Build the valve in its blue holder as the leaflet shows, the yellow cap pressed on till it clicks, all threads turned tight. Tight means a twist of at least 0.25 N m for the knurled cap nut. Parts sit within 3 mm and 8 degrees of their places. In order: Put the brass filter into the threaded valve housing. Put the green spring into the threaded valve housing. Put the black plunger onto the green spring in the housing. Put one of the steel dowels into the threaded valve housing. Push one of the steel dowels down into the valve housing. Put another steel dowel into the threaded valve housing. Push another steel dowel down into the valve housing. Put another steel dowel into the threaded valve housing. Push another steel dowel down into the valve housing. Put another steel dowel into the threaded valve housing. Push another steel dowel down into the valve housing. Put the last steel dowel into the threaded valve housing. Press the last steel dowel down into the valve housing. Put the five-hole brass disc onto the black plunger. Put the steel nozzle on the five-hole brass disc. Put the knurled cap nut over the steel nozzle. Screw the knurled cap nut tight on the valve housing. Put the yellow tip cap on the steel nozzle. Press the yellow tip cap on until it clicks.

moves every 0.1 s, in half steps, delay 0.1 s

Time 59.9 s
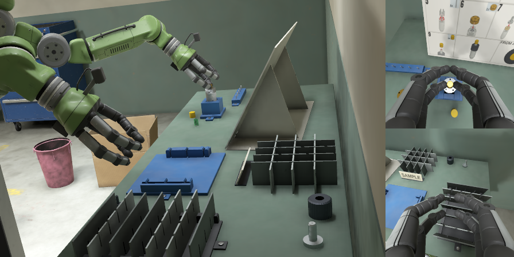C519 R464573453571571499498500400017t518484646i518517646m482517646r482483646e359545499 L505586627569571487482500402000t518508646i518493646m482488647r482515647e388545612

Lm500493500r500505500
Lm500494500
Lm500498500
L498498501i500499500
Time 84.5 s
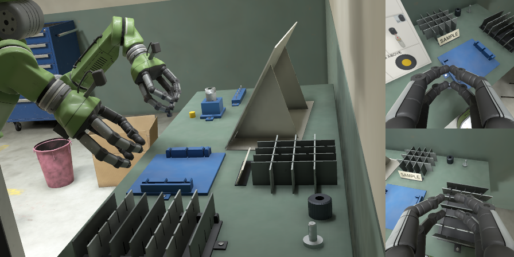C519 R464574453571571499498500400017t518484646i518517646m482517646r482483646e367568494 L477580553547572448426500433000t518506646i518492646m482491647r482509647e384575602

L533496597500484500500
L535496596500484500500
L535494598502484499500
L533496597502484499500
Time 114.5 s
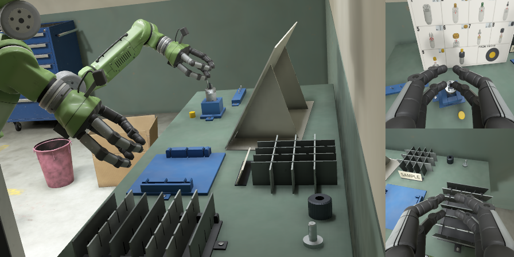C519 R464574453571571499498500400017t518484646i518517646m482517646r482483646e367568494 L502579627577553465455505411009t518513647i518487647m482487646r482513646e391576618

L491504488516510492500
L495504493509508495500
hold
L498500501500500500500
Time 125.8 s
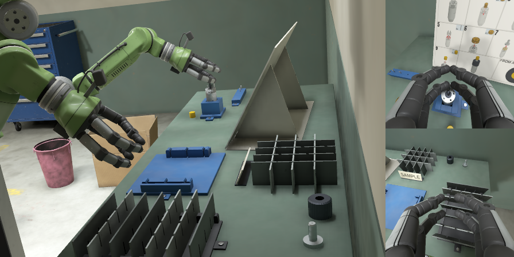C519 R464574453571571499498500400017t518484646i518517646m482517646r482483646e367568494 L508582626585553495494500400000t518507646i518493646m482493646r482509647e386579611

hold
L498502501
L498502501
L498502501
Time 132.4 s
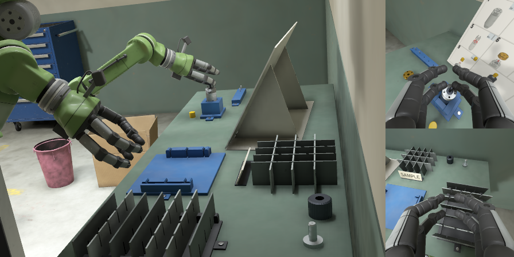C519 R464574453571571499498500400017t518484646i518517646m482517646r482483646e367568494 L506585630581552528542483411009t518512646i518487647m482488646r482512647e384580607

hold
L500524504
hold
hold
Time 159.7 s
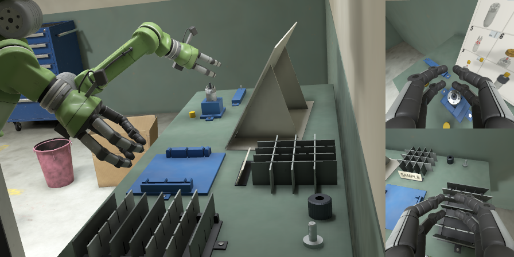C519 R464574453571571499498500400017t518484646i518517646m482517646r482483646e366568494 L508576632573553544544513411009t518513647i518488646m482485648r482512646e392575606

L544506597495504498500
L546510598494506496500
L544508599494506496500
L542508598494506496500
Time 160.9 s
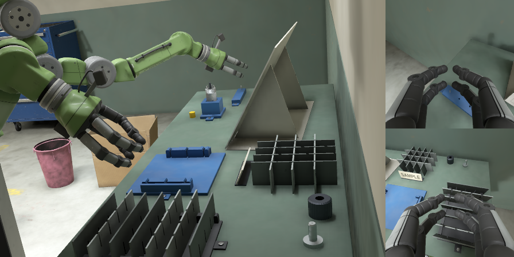C519 R464573453571571499498500400017t518484646i518517646m482517646r482483646e366568494 L533594683580553529534500406009t518513647i518488646m482487647r482512646e414569629

L497510497
L497500499
hold
hold
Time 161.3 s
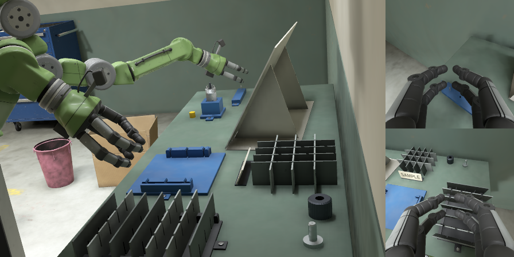C519 R464573453571571499498500400017t518484646i518517646m482517646r482483646e366567494 L533598682580553528533500406009t518513647i518488646m482487647r482512646e414570629

hold
L497496497
hold
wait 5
L499504498
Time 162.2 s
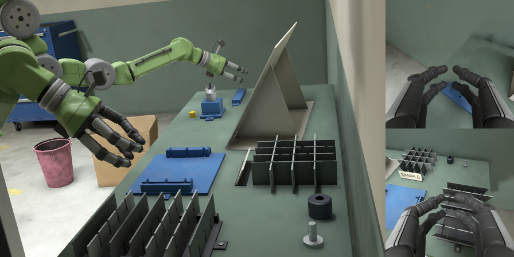C519 R464573453571571499498500400017t518484646i518517646m482517646r482483646e366568494 L533598682580553528533500406009t518513647i518488646m482487647r482512646e414570629

L501512497
L499516498
L498516501
L498514501
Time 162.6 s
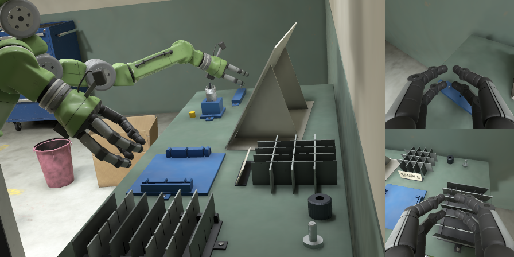C519 R464574453571571499498500400017t518484646i518517646m482517646r482483646e366568494 L533601682580553528533500406009t518513647i518488646m482487647r482512646e414571629

L497508499
L497504499
L497504499
hold
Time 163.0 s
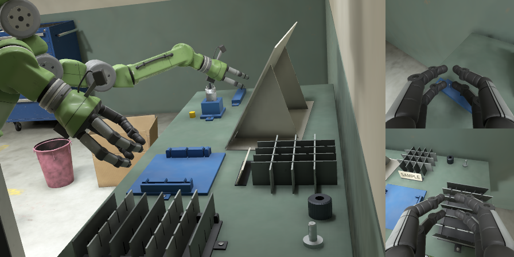C519 R464573453571571499498500400017t518484646i518517646m482517646r482483646e366568494 L533603682580553528533500406009t518513647i518488646m482487647r482512646e414572629

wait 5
Lt500495500i500504500m500506499r500495500
hold
Lt500495500m500506500
Lt500495500i500504500m500505500r500495500
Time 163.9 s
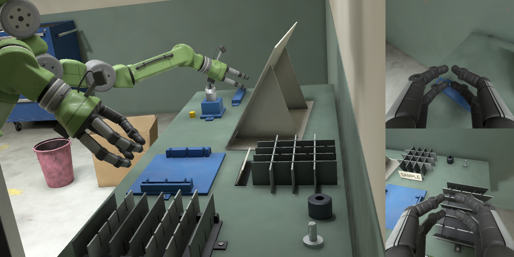C519 R464574453571571499498500400017t518484646i518517646m482517646r482483646e366568494 L533604682580553528533500406003t518509647i518490646m482491647r482509647e414572629

L497490499i500504501m500499500r500499500
L497480499t500499499i500501500m500503499r500498499
L497468499t500497498i500503498m500506497r500495497
L497458499t500497498
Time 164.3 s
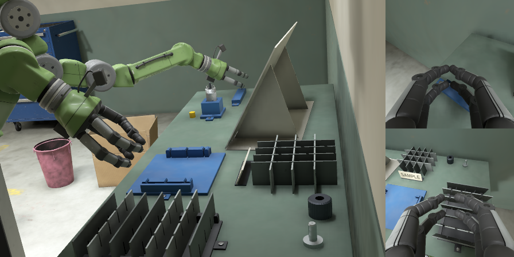C519 R464574453571571499498500400017t518484646i518517646m482517646r482483646e366568494 L533602682580553528533500406000t518506647i518492647m482491647r482509647e414571629

L490444502t500496499i500504498m500507498r500494498
L479428506
L466422507
L454424509
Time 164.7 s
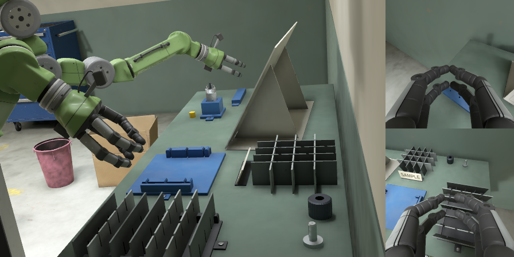C519 R464574453571571499498500400017t518484646i518517646m482517646r482483646e366568494 L531590683580553528533500406000t518505647i518492646m482493647r482508647e413569629

L453438512
L462454508
L478472504
L490488502
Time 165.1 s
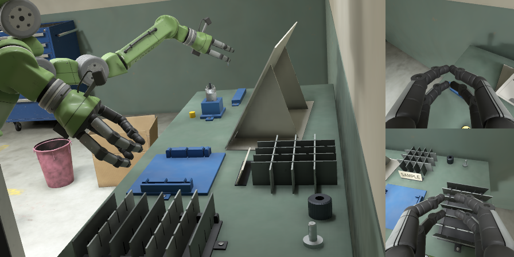C519 R464573453571571499498500400017t518484646i518517646m482517646r482483646e366568494 L522577685580553528533500406000t518505647i518492646m482493647r482509647e408567629

hold
hold
hold
hold
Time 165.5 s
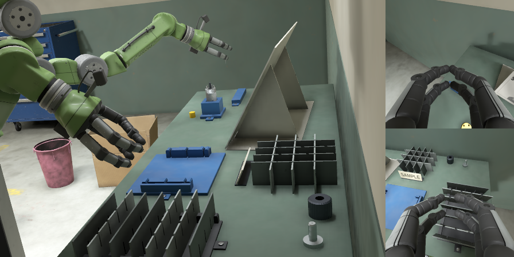C519 R464574453571571499498500400017t518484646i518517646m482517646r482483646e366568494 L521576685580553528533500406000t518505647i518492646m482493647r482509647e408566630

B502498500
B507490500
L499498498t500498499 B514480500
L501496491501500502500 B521470500
B528462500
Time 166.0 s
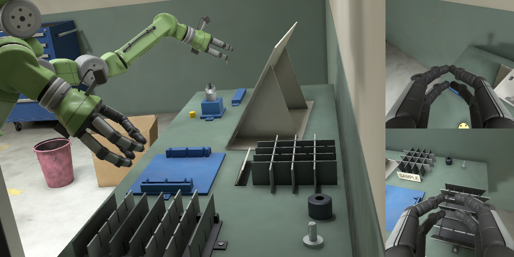C519 R465573449571571498498499400017t518484646i518517646m482517646r482483646e368568489 L522576682580553528533499406000t518505647i518492646m482493647r482509647e410566624

Li500503499 B532456500
B535452500
B536451500
B535452501
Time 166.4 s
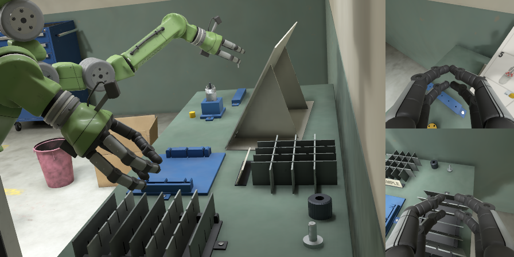C519 R475574425571571499498500400017t518484646i518517646m482517646r482483646e377568467 L532576657580554528533500406000t518505647i518492646m482493647r482509647e419566603

B532455501
B529459500
B524466499
B518475500
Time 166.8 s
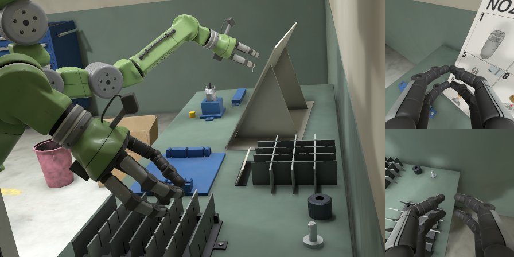C519 R484574402571571499499500400017t518484646i518517646m482517646r482483646e386568444 L541575634580553529534500406000t518505647i518492646m482493647r482509647e428566579

B511485500
hold
hold
hold
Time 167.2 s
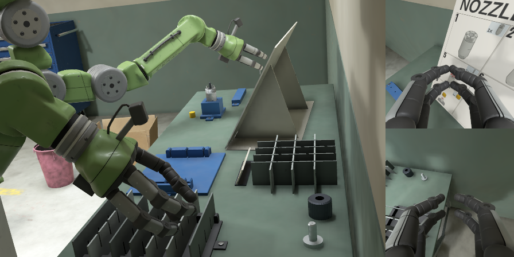C519 R488574393571571499499500400017t518484646i518517646m482517646r482483646e390568435 L545575625580553529534501406000t518505647i518492646m482493647r482509647e431566571

hold
hold
hold
hold
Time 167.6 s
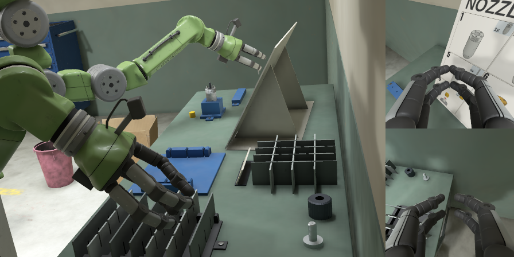C519 R487573395571571499499499400017t518484646i518517646m482517646r482483646e390567435 L544576627580553528533500406000t518505647i518492646m482493647r482509647e431566571

Lt500497499i500504499
hold
Li500504498
hold
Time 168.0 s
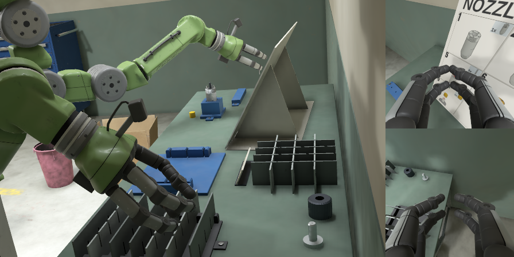C519 R487573394571571499498500400017t518484646i518517646m482517646r482483646e390568435 L544576626580553528533500406000t518505647i518492647m482493647r482509647e431566571

Li500504498
L497498497500498500500
L486498497500492500500
L473498497500486500500
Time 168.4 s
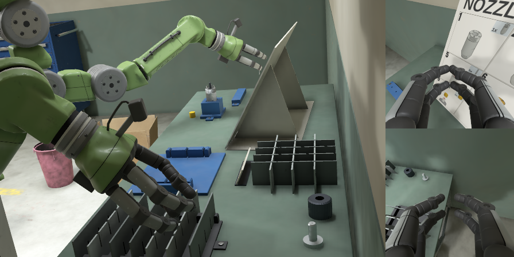C519 R488574394571571499499500400017t518484646i518517646m482517646r482483646e390568435 L544576626579554529534500406000t518505647i518492646m482493647r482509647e431566571

L462498495500478500500
L453498495500472500500
L448498494500468500500
L447496495500466500500
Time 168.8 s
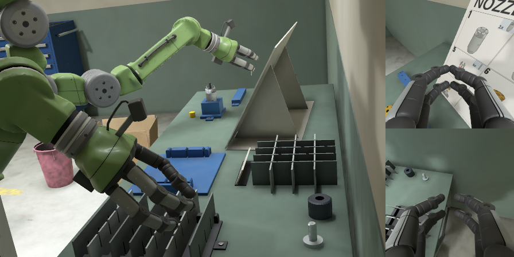C519 R487573394571571499498500400017t518484646i518517646m482517646r482483646e390568435 L537576626574554541548500412000t518505647i518492646m482493647r482509647e426569566

L444496494502466499500t500498499
L445498496500464500500
L445500496500464500500
L445498496500464500500i500503499
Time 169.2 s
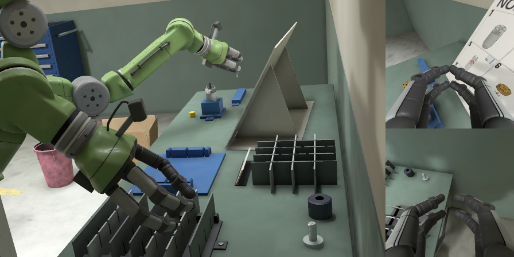C519 R487574394571571499498500400017t518484646i518517646m482517646r482483646e390568435 L525575625562553558569500427000t518505647i518492646m482493647r482509647e421571560

L442502494501464502500
L445502496501466502500
L447506497500466500500t500498498
L454508496500468500500
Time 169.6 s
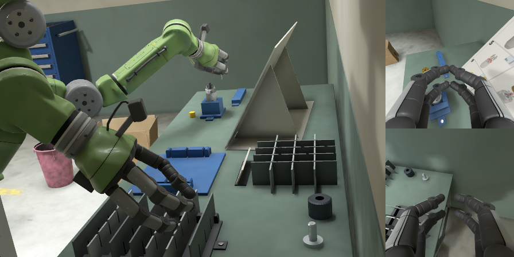C519 R487574394571571499498500400017t518484646i518517646m482517646r482483646e390568435 L512576625544553572585500448000t518505647i518492646m482493647r482509647e417572556

L466514496501476502500
L478518498500484500500
L489522500500492500500
L496520500
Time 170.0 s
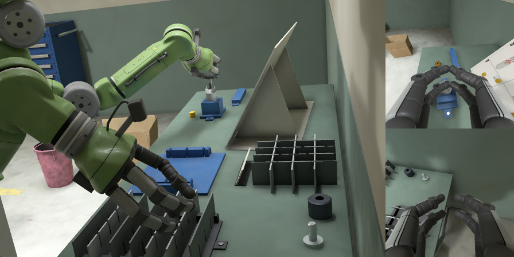C519 R487574394571571499498500400017t518484646i518517646m482517646r482483646e390568435 L504579624531553579593500464000t518506646i518492646m482493647r482509647e416573554

hold
L498502501i500504498
hold
hold
Lt500497499i500503499
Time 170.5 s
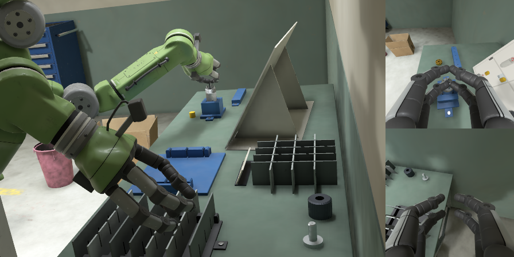C519 R487574394571571499498500400017t518484646i518517646m482517646r482483646e390568435 L504581624530553580594500465000t518506646i518493646m482493647r482509647e415574554

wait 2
L496500500
L496502500
L496504501
hold
L498502501
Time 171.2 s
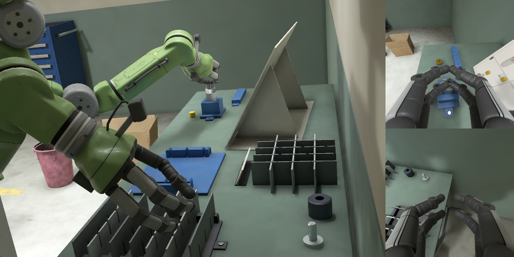C519 R487574394571571499498500400017t518484646i518517646m482517646r482483646e390568435 L504582625530553580594500465000t518506646i518493646m482493647r482509647e415574554

L497502499
L497502499
hold
hold
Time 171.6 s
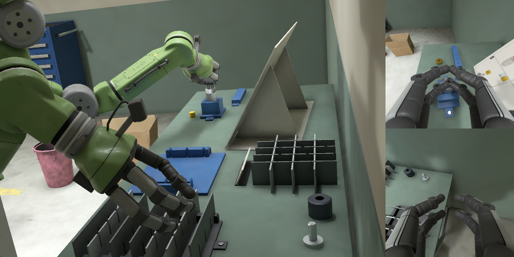C519 R487574394571571499498500400017t518484646i518517646m482517646r482483646e390568435 L504583624530553580594500465000t518506646i518493646m482493647r482509647e415575554

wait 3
Lt500499499i500502499m500505498r500495498
Lt500502500i500499500m500501499r500498499
Lt500506500i500495500m500496499r500502499
Lt500507500m500495499r500504499
Lt500505500m500495499
Lm500497500r500503500
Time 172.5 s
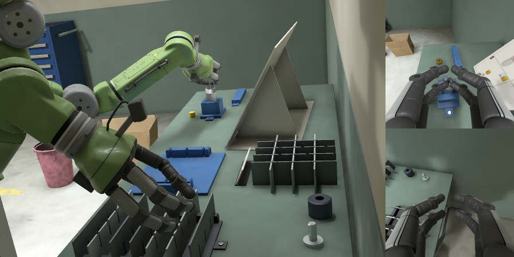C519 R487574394571571499499500400017t518484646i518517646m482517646r482483646e390568435 L504583624530553580594500465005t518511646i518489646m482490646r482510646e415575554

hold
hold
L498484501500498500500
L498470501
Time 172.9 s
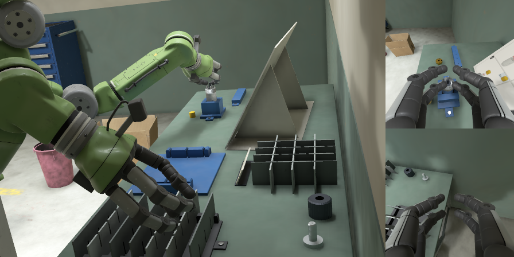C519 R487574394571571499499500400017t518484646i518517646m482517646r482483646e390568435 L504583625530553580594500465009t518513646i518488646m482487646r482513646e415575554

L498476501
hold
hold
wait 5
L488502502495496493500
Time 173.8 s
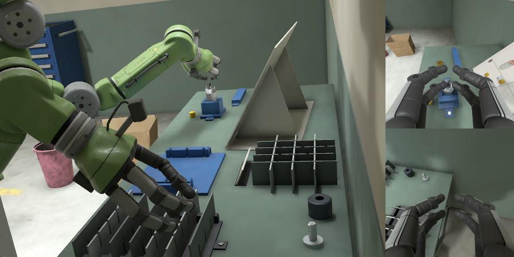C519 R487574394571571499498500400017t518484646i518517646m482517646r482483646e390568435 L504579625529553580594500466009t518513646i518488646m482487646r482513646e416573554

L479506506494492485500
L481514505494490483500
L488522502494488485500
L494522502496490489500
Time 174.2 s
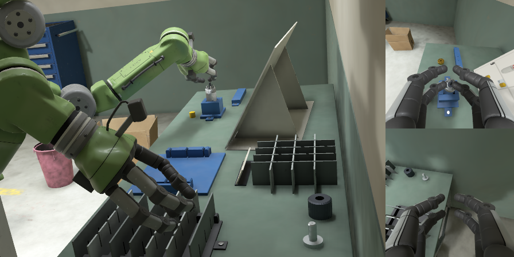C519 R487573394571571499499500400017t518484646i518517646m482517646r482483646e390568435 L501581626530554579595489472009t518513646i518488646m482487646r482513646e413574554

L496512501497494493500
L496504500498498494500
hold
Le522540507
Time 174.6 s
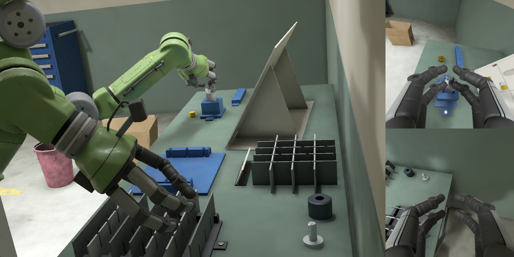C519 R488574394571571499499500400017t518484646i518517646m482517646r482483646e390568435 L500584626530553579596483475009t518513646i518488646m482487646r482513646e414580554

hold
hold
L498502501
L498504501
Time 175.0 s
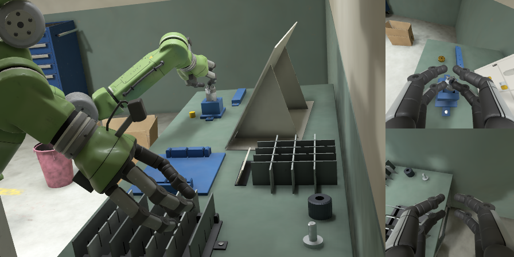C519 R487574394571571499498500400017t518484646i518517646m482517646r482483646e390568435 L500584626530554579596484475009t518513646i518488646m482487646r482513646e414580554

hold
L497502499
L497504499
L498506501
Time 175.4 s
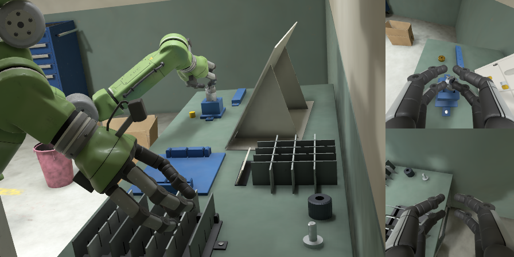C519 R487574394571571499499500400017t518484646i518517646m482517646r482483646e390568435 L500585625530553579596483475009t518513646i518488646m482487646r482513646e414581554

L496510501
L496512501r500499501
hold
hold
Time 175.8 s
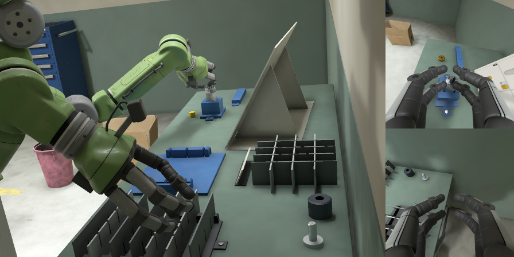C519 R487574394571571499499500400017t518484646i518517646m482517646r482483646e390567435 L500585625530553579595483475009t518513646i518488646m482487646r482513646e413582554

hold
L499494503t500506500i500493500m500494500r500506500
L498478507499502503500t500512500i500488500m500488500r500514500
L502464527498510505500t500516500i500483500m500483500r500520500
L504466550495520510500r500514500
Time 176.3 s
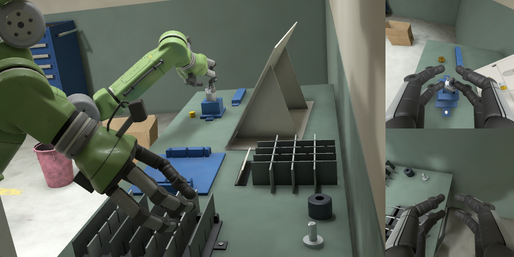C519 R488574394571571499499500400017t518484646i518517646m482517646r482483646e390568435 L500582627531554578595484474025t518521646i518480646m482480646r482521647e414581555

L504492567496528512500r500507500
L506518577494530511500r500501500
L510534582494530511500
L510538582494530513500
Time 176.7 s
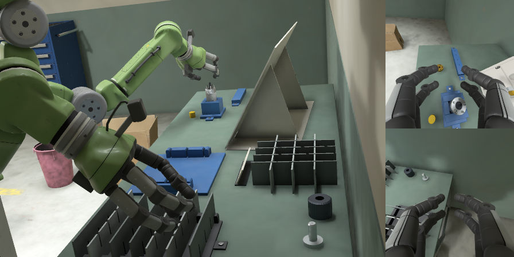C519 R487573394571571499499500400017t518484646i518517646m482517646r482483646e390568435 L502582642540561569589491456044t518530646i518470646m482470646r482531647e417578561

L509538578494530513500
L509538578494530513500
L508538572495528510500
L507538562495526510500
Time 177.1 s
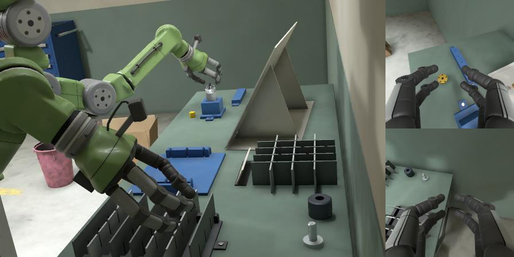C519 R487574394571571499499500400017t518484646i518517646m482517646r482483646e390568435 L505591659547568556578497437044t518530646i518470646m482469646r482531647e421575573

L503536542497516508500
L500530522499508503500
L498518505
hold
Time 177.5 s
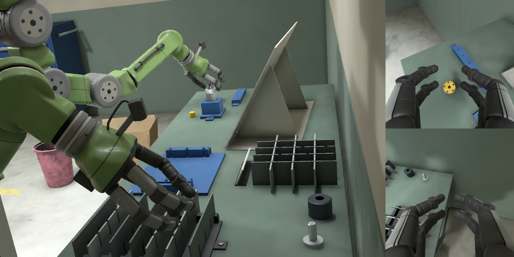C519 R488573394571571499499500400017t518484646i518517646m482517646r482483646e390568435 L506599667550571549571499429044t518530646i518470646m482469646r482531647e424573581

hold
hold
hold
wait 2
L499512498
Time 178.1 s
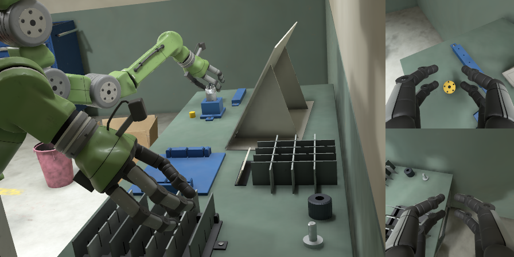C519 R487573394571571499499500400017t518484646i518517646m482517646r482483646e390568435 L506599666550571550571499429044t518530646i518470646m482469646r482531647e424573581

L499526498
L499532498
L497534499
L497528499
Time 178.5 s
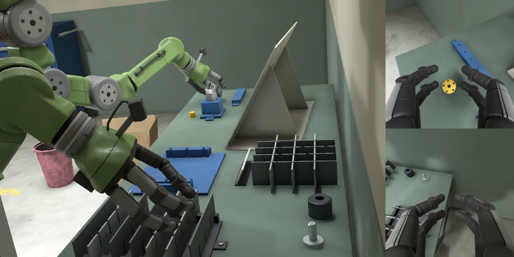C519 R487573394571571499499500400017t518484646i518517646m482517646r482483646e390568435 L507605666550571549571499429044t518530646i518470646m482469646r482531647e423575580

L497518499
L497508497
hold
L497500499
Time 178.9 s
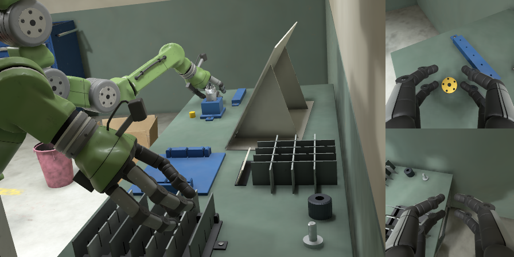C519 R487573394571571499499500400017t518484646i518517646m482517646r482483646e390567435 L506609666550571550571499429044t518530646i518470646m482469646r482531647e423576580

hold
Lt500498500i500502500m500502500r500497499
Lt500492500i500508500m500508500r500491499
Lt500497500i500502500m500502500r500498499
Lt500496499i500506499m500508499r500493499
Lt500493498i500512497m500514497r500488497
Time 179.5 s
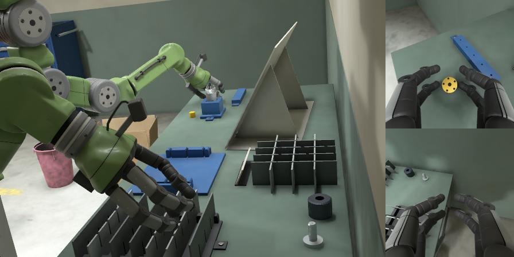C519 R487573394571571499499500400017t518484646i518517646m482517646r482483646e390568435 L506609666550571550571500429035t518525646i518474646m482473646r482525646e423576580

Lt500489497i500517495m500519495r500483495
hold
Lt500494499i500509498m500516496r500485496
Li500503500
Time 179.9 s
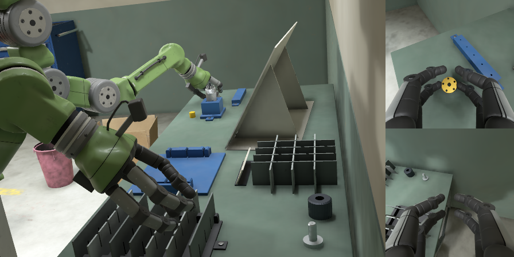C519 R487573394571571499499500400017t518484646i518517646m482517646r482483646e390568435 L506609666550571550571500429011t518516644i518488642m482477646r482521645e423576580

Lm500515495
hold
hold
L500496500
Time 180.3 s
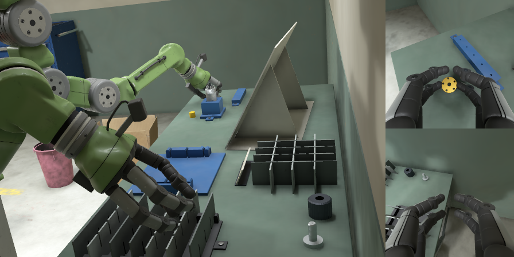C519 R487573394571571499498500400017t518484646i518517646m482517646r482483646e390568435 L506609666550571550571500429006t518513643i518491642m482477646r482521646e423576580

L500484500
L499468496
L500448483r500485495
L502438465502498499500
